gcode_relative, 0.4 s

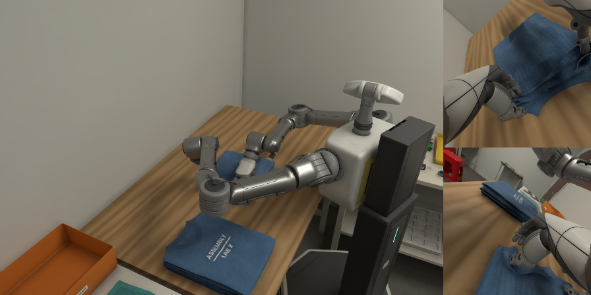R 352 321 45, -7 18 -98, -36 91 20, 31, tips 15 27 135, 25 74 136, 6 75 135, -11 75 131. L 524 396 45, -8 17 -98, -42 89 19, 31, tips 15 -27 134, 25 -74 135, 7 -75 135, -11 -75 131. Base. Camera -542 1205 1073, 64 -55 -54, -65 -76 -1

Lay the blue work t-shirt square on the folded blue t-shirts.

T1 G91 G1 X-6.2 Y17.3 Z-0.8 A2.1 B1.1 C0.1 S31.4
T2 G91 G1 X-8.8 Y15.7 Z-1.3 A2.1 B0.8 C0.1 S31.6
